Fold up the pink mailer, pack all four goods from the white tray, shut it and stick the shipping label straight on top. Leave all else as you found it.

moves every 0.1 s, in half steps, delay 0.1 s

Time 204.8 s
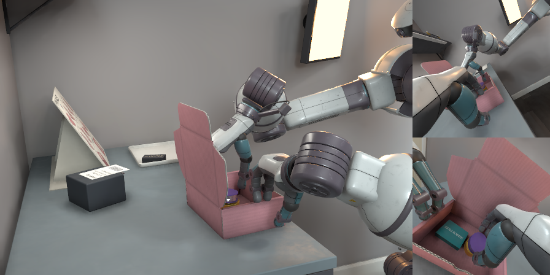C513 R509588512496600498407496462061t520516653i530597655m506597654e546578630 L529590472483589543532546417050t522477653i530407655m506407654e645598423

R518444582494500516500t500499500 Li500511498
R513458594495500512500m500499501
R502478601497500506500 Lm499499501
R489492603500500502500e520500599
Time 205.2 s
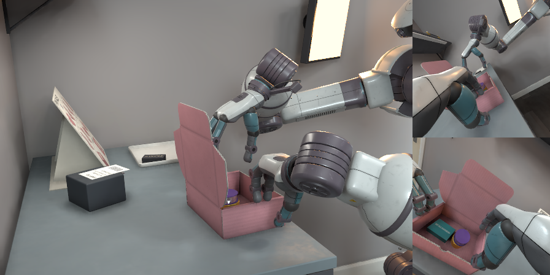C513 R513575528485599494409484463073t521511653i530604655m505605654e547575646 L529590472483589543532546417050t522477653i530407655m506407654e645598423

R481502605e526500603
R477502604502498498500e530502600
R468506601502490498500e536504598
R454508596502482496500e540500599
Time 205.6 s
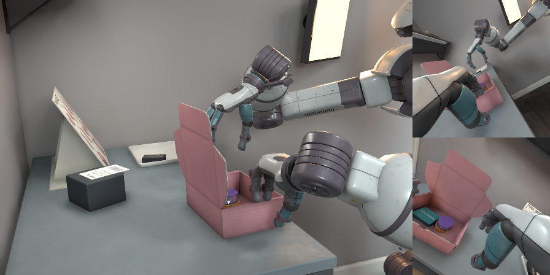C513 R510574550483598493409482462072t521511653i530604655m505605655e552575668 L529590472483589543532546417049t522477653i530407654m506407654e645598423

R439510588504474496500
R429508583504468496500
R428510579505466494500
R426510579505464494500 Lm500498501
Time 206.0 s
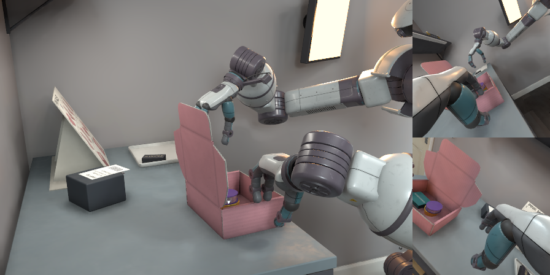C513 R499575569487599493417485446072t521511653i530604655m505605655e560575686 L529590472483589543532546417049t522477653i530407654m506407654e645598423

R426510579504464496500
R426512579504466496500
R426512579504466496500 Li500510499
R426512579504464496500
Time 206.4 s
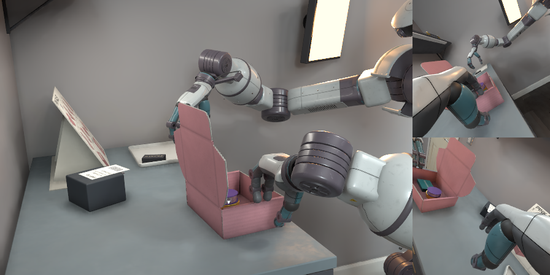C513 R484577587492599494434490425072t521511653i530604655m505605655e564574693 L529590472483589543532546417049t522477653i530407654m506407654e645598423

R426510577506464497500e489482489
R426510577506464497500
R428512577506464497500
R428518575506466497500
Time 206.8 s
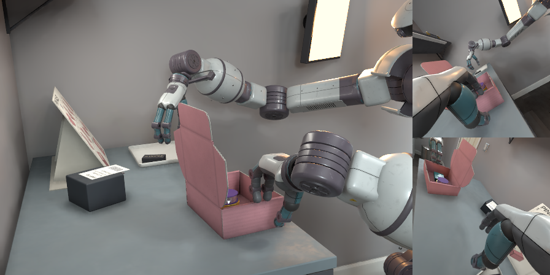C513 R470578602495600495453494412072t521511653i530604655m505605655e562571691 L529590472483589543532546417050t522477653i530407655m506407655e645598423

R430528573506468497500
R433538569506470497500
R442542560506472499500
R453538547506478499500
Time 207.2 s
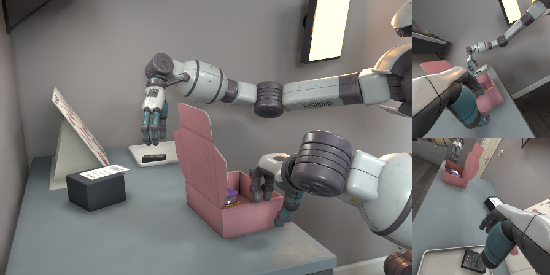C513 R454583620500600497480497402072t521511653i530604655m505605655e555566680 L529590472483589543532546417050t522477653i530407655m506407655e645598423

R473526527506488501500
hold
hold
Lm500499500
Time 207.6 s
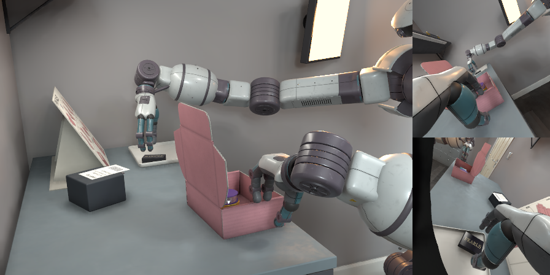C513 R448589627500600499490499400072t521511653i530604655m505605655e551562672 L529590472483589543532546417050t522477653i530407655m506407655e645598423

R496504498t500503500i499498500m500498500 Li501511498
R494520497t500506500i499495500m500495500
R494536497502498498500m500495500
R496544498i500498500m500498499
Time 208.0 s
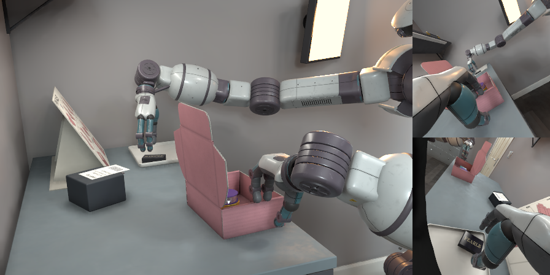C513 R448589627499600500490500400071t521513653i530603655m505604655e551563672 L529590472483589543532546417050t522477653i530407655m506407654e645598423

R498542496500498500500t501512499i500493499m500496499
R498540498t500501500i500499500m500499500e505514507
R498532500t500506500i500495500m500496500 Li500511499
R498518500t500495500i500503500m500501500
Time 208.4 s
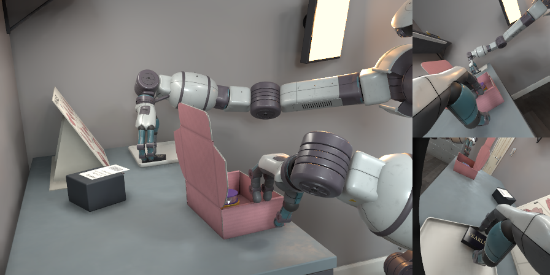C513 R447598627500600500491500400054t522523653i529596654m506598654e552566672 L529590472483589543532546417049t522477653i530407654m506407654e645598423

Rt500496500 Lm500498501
hold
hold
Ri501502500
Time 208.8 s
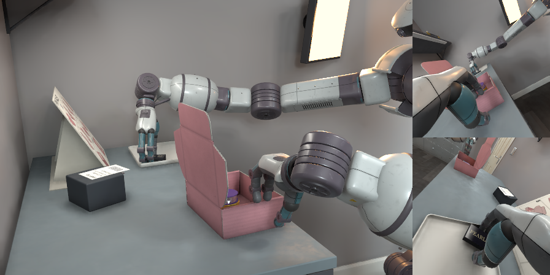C513 R447600627500600500492500400060t521518653i529598654m506599654e552567672 L529590472483589543532546417050t522477653i530407655m506407655e645598423

Rt500502500i500499500m500499500
Rt500505500i500495500m500495500
hold
Rt500504500m500495500
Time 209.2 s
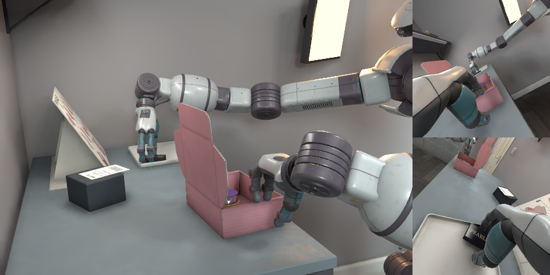C513 R447600627500600500492500400060t521518653i530598654m506599654e552567672 L529590472483589543532546417050t522477653i530407655m506407655e645598423

Rt500504500i500496500m500496500
Ri500496500m500496500
Rt500503500i500496500m500496500 Li500512498m500499500
Rt500503500i500496500m500496500
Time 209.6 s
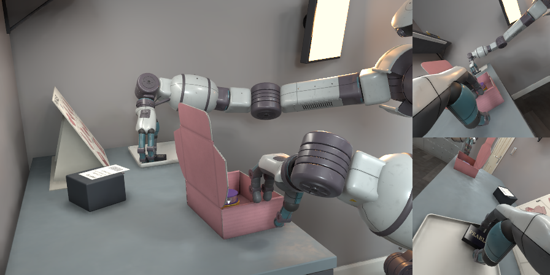C513 R447600627500600500491500400047t522524653i530592654m506592654e552567672 L529590472483589543532546417050t522477653i530407655m506407655e645598423

Rt500503500i500496500m500496500
Rt500499500i500496500m500496500
Rt500501500i501500500m500501500 Lm500499501
Rt500506500i500498500m500500499
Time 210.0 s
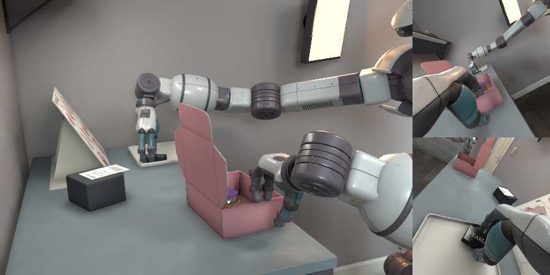C513 R447600627500600500491500400043t522525653i530588654m506588654e552567672 L529590472483589543532546417049t522477653i530407654m506407654e645598424

Rt501511498i500496499m500499499
Rt501512498i500494499m500497499
R498500498t501511498i500492499m500495500
R498482498m500495499
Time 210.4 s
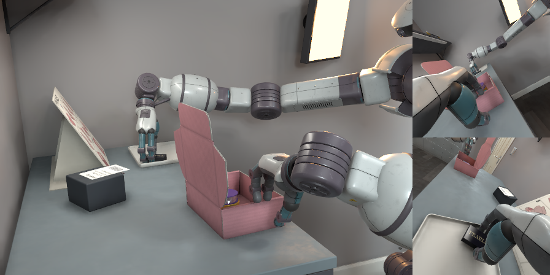C513 R447600627500600500491500400041t522528653i530589654m506589654e552567672 L529590472483589543532546417049t522477653i530407654m506407654e645598423

R498458498 Lm500498501
R498440498
R498438498
R496460500 Li499511499
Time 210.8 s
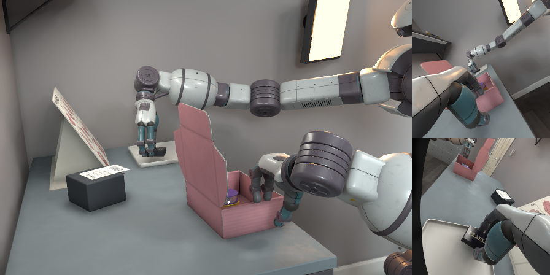C513 R447592627500600500492500400040t522527653i530588655m505588654e551563671 L529590472483589543532546417049t522477653i530407654m506407654e645598424

hold
hold
R498504498
hold
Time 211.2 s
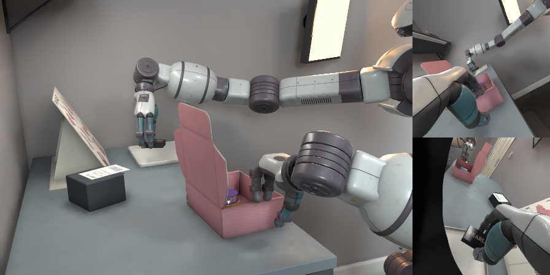C513 R447587627500600500492500400040t522527653i530588655m505588654e550560670 L530590472483589543532546417050t522477653i529407655m506407655e645598423

R501498494500502500500 Li500511498m500498500
R517484474498510500500
R539470450498520502500
R557464433496528504500e537536572
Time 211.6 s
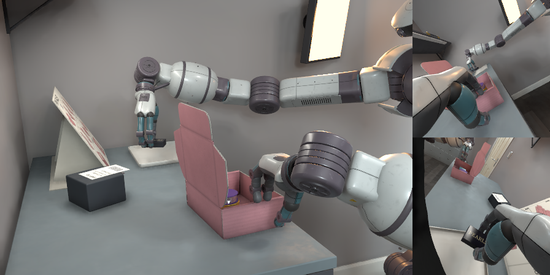C513 R449586624500600500488500401040t522527653i530588655m505588654e552562673 L529590472483589543532546417050t522477653i529407655m506407654e645598423

R568466425494532503500e539532572
R573476419494536503500e538528564 Li501511498
R573488415494538503500
R571492415492538503500 Li501511499
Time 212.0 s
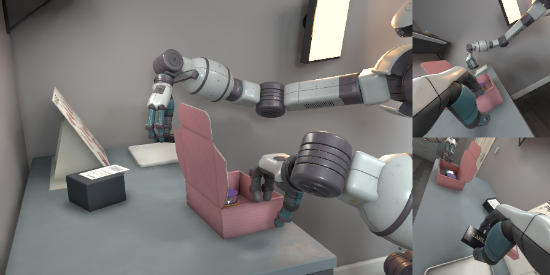C513 R463579609496600498466497406040t522527653i530588655m505588654e559569687 L529590472483589543532546417050t522477653i529407654m506407654e645598424

R573494415492536503500
R573494415492536503500
R573494415494538503500
R573496415494538503500
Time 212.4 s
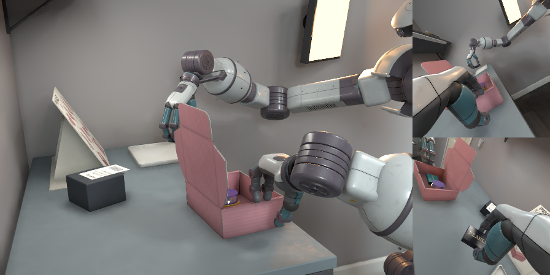C513 R479577591492600495441491420040t522527653i530588655m505588654e564573693 L529590472483589543532546417050t522477653i530407655m506406654e645598423

R573494413494536503500e488502481 Lm500499501
R573494415494536501500e481500468
R571492413494536501500e473500453 Li500512498
R569494411494536503500
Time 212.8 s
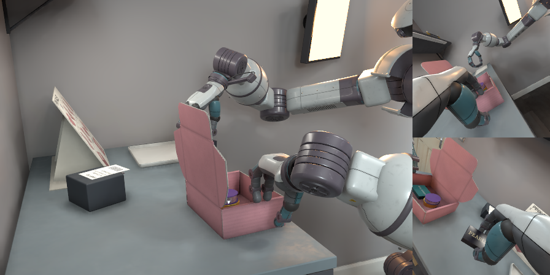C513 R495575574488599493422487440040t522527653i530588655m505588654e562574689 L529590472483589543532546417050t522477653i530407655m506406655e645598423

R564496408496532504500
R550498401498522502500
R535500393500514500500e458494395
R523502390e463488394
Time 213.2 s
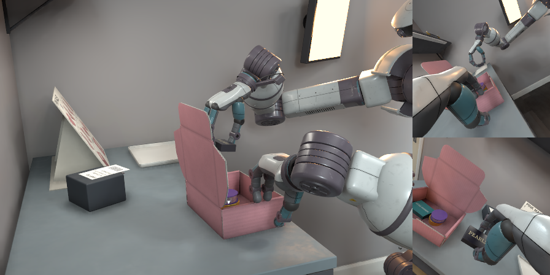C513 R508574554484598493410482459040t522527653i530588655m505588654e554575673 L529590472483589543532546417049t522477653i530407655m506407655e645598423

R515502389e469490394
R513508389500500498500e475492393 Li500511498m499498500
R509514388500500496500e481494391
R505522390503500494500e487496394
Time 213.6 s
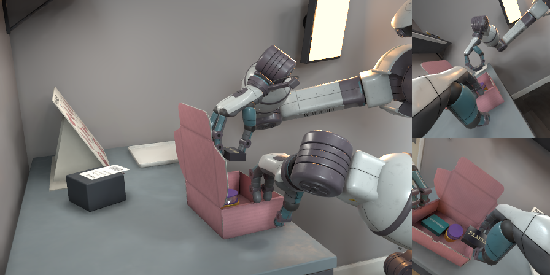C513 R513575531485599494409484462040t522527653i530588655m505588654e547573650 L529590472483589543532546417049t522477653i530407655m506407654e645598423

R505534392503500490500e493498395 Lm500498501
R503538392503500488500
R500542398503498488500 Li500511499
R496558423505498488500
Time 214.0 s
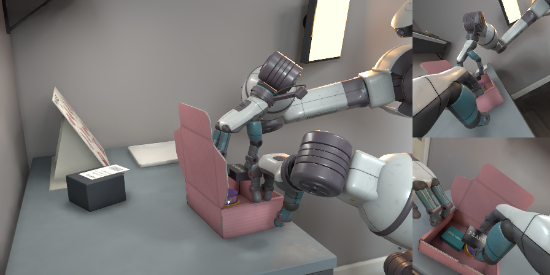C513 R515580508492600497408491462040t522527653i530588655m505588654e545572627 L529590472483589543532546417049t522477653i530407654m505407654e645598423

R489574453505500488500
R488570479503500492500e508526485
R493552493e506520503
R496528502498500500500
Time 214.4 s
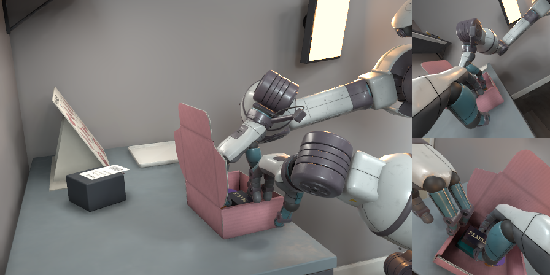C513 R514593496500600501408500461040t522527653i530588655m505587654e547577615 L529590472483589543532546417050t522477653i530407655m505406655e645598423

hold
hold
R496502498t500508499i499494499m501497500 Li501511498
R496500498t500503500i500498500m500499500 Lm501499501
Rt500499500i500501500m500501500
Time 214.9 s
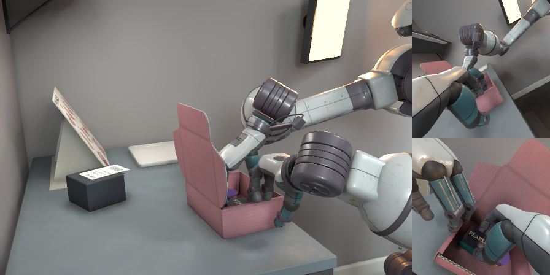C513 R514596496500600500408500462040t522527653i530588655m506587654e547578616 L529590472483589543532546417050t522477653i530407655m505407655e645598424

R498494500
R502464502500500504500i500501500m500502500
R505432509497500508500t500500499i500501500
R506428539495500510500t500498500i500503500m500503500e488470537
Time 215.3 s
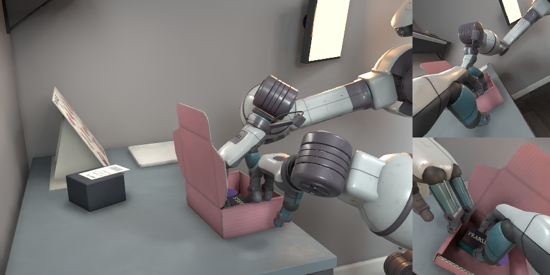C513 R514593496499600499408498462044t522525653i530589655m506589654e547577616 L529590472483589543532546417049t522477653i531407655m506407655e645598423

R501442572495500512500t500493500i500509500m500507500e489478571 Li499511498
R494458596497500512500t500490501i500510500m500510500e495492592 Lm499499500
R494466602497500510500t500491500i500509500m500509500e500498599
R491472604497500508500t500495500e506500601
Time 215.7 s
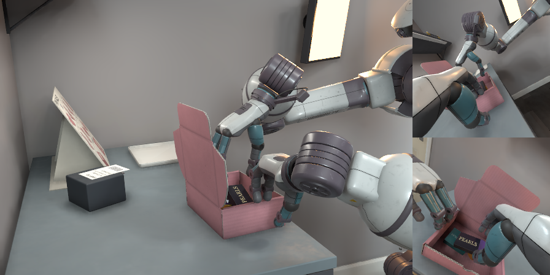C513 R515579509490599496408489462056t522520653i530597655m506595654e545572629 L529590472483589543532546417049t522477653i530407654m506407654e645598423

R487476603497500506500e510500604 Lm500498501
R481482605498500504500e516500602
R477490602500498502500e520504601 Li500511499m500498501
R473490590500484504500e526504601
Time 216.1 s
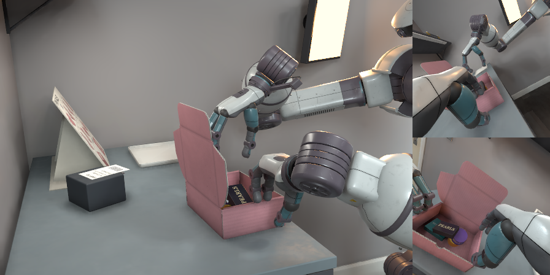C513 R512574532484598493409482462066t521515653i530601655m505601654e547573651 L529590472483589543532546417049t522477653i530407654m505407654e645598423

R469490569497466506500 Li500510499
R468488541495454508500
R468490517495446510500
R472490501493442509500 Lm501498501
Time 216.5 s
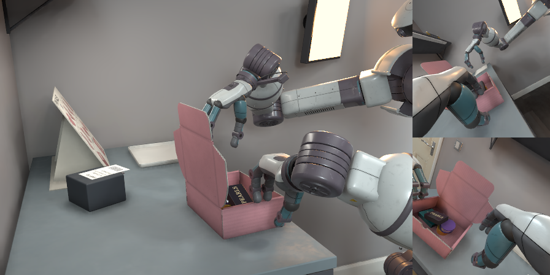C513 R507571546481598489417478448066t521515653i530601655m506601654e553574671 L529590472483589543532546417050t522477653i530407655m505407655e645598423

R472490495493442509500
R473490493493442511500
R473492491491442511500 Li500511499
R473492491491442509500 Lm500498500
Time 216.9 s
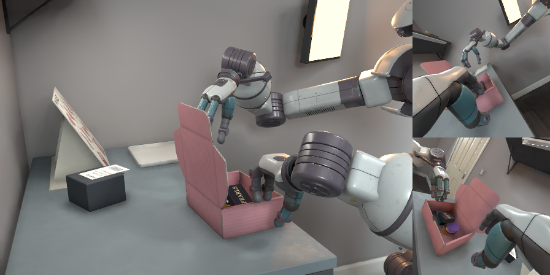C513 R502568546481595476453469417066t521515653i530601655m506601654e556576677 L529590472483589543532546417050t522477653i530407655m506407655e645598423

R473490491493442509500
R473490489493442509500
R473492489493442509500
R473492489493442511500
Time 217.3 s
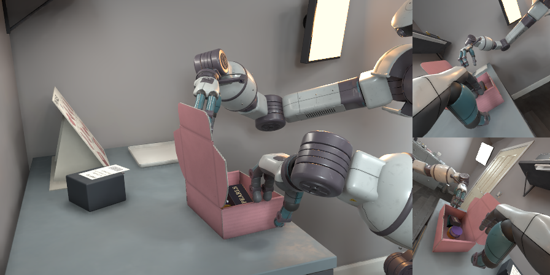C513 R497565545487592463494462408066t521515653i530601655m506601654e555579672 L529590472483589543532546417050t522477653i530407655m506406654e645598423

R473492489495444512500 Li500511498
R471492489497444512500
R469492487497442512500 Lm500500501
R467494485497442512500e470446400
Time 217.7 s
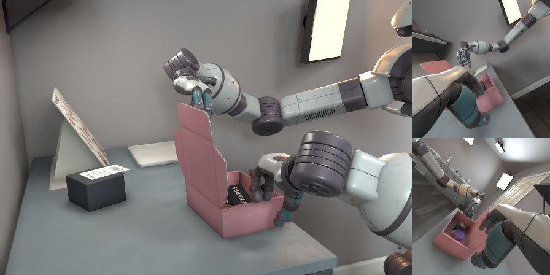C513 R492562543495589455531459414066t521515653i530601655m506601654e549578656 L529590472483589543532546417050t522477653i530407655m506406654e645598424

R463496484497444514500e472430397
R457500484498450516500
R456504481500456518500
R461508470502460518500e494398385 Lm499499500
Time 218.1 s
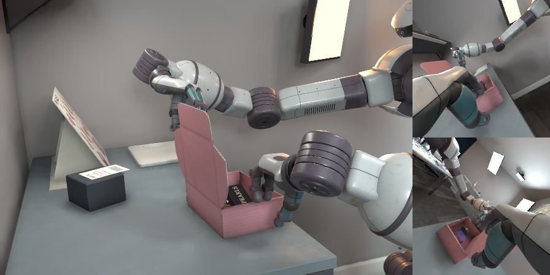C513 R485560540506587451570461440066t521515653i530601655m506601654e544565634 L529590472483589543532546417049t522477653i530407655m506407655e645598423

R471508447502468516500e504394378
R489506431503478514500
R507506430505488509500 Li501510499m500498501
R513504447
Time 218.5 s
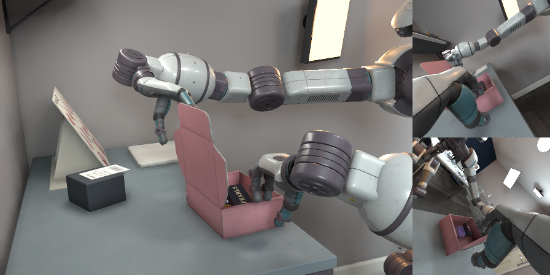C513 R479561532509586450585467459066t521515653i530601655m506601654e544546610 L529590472483589543532546417049t522477653i530407654m505407654e645598423

R507504473
R499502494
hold
Li500511498
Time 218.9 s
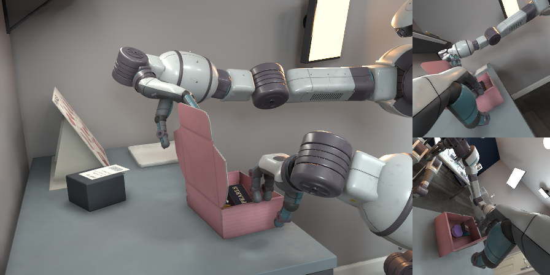C513 R481562524508588453587471461066t521515653i530601655m506601654e546545604 L529590472483589543532546417050t522477653i530407655m506407655e645598423

Lm500499500
R493502513500500502500t500501500i500499500
R481502546498500504500
R483500569498506500500
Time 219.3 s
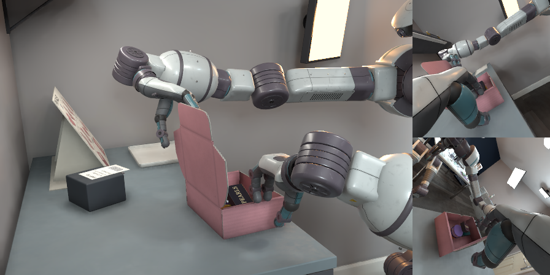C513 R481561524508588453588471461066t521515653i530601655m506601654e545545605 L529591472483589543532546417050t522477653i530407654m506407654e645598423

R504498561499518494500e485556611
R521498548501526488500e492572622
R535498536502534484500e500576621 Li500511499
R540500518502544482500e512580620
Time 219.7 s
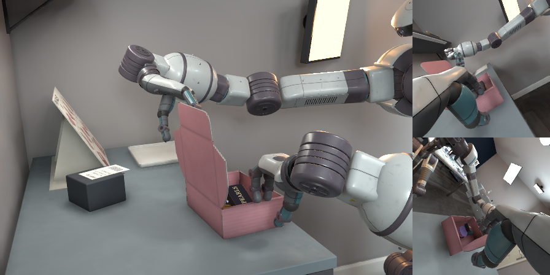C513 R481560537505588452582469451065t521516653i530600655m506601654e543555626 L529590472483589543532546417049t522477653i530407654m506407654e645598424

R542502506500552480500e518572616
R538506500500554482500
R530508497502556484500 Lm500499501
R527508493502556484500
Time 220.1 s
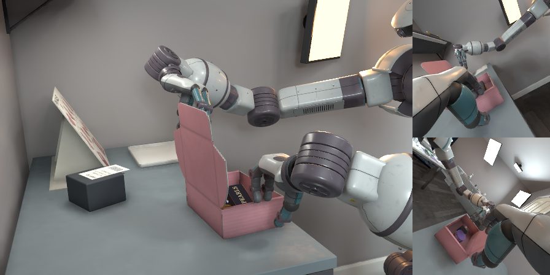C513 R490561540498589454555462425065t521516653i530600655m506601654e546569650 L529590472483589543532546417050t522477653i530407655m506407654e645598423

R523510492501556486500
R523512490503556486500e523500573
R521510490503558488500
R521508490503558488500
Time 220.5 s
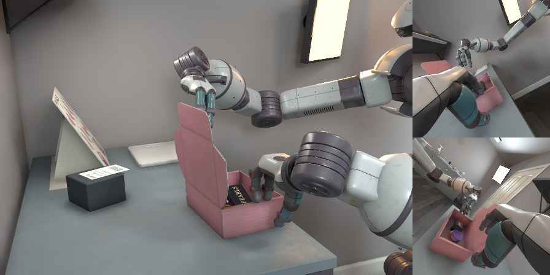C513 R495563539489591460515462409065t521516653i530600655m506601654e551573667 L529590472483589543532546417049t522477653i530407655m506407655e645598423

R521512490503556488500
R519512488503556488500
R519510488505556488500
R519510488505556488500
